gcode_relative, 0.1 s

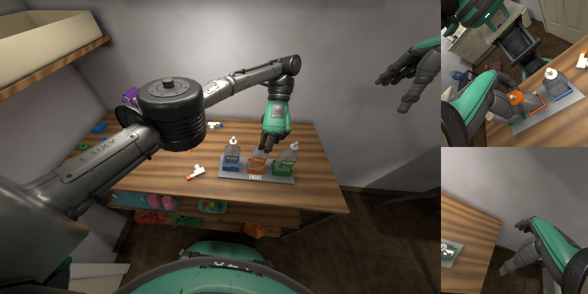R 477 -352 355, 0 0 -100, 98 -18 0, 96, tips 15 -12 123, 21 106 124, 4 106 125, -13 107 122, -28 104 102. L 452 -94 175, 0 0 -100, 100 -5 0, 28, tips 15 -23 124, 24 -65 125, 6 -67 125, -10 -43 56, -22 -42 51. Base. Camera 126 8 546, 62 8 -78, 11 -99 -1

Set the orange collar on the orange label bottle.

T2 G91 G1 X0.0 Y0.0 Z0.0 A0.0 B0.0 C0.0 S32.7
T2 M100 (thumb) 0.0 1.9 0.1
T2 M100 (index) -0.7 -2.0 0.0
T2 M100 (middle) -0.4 -1.9 0.0
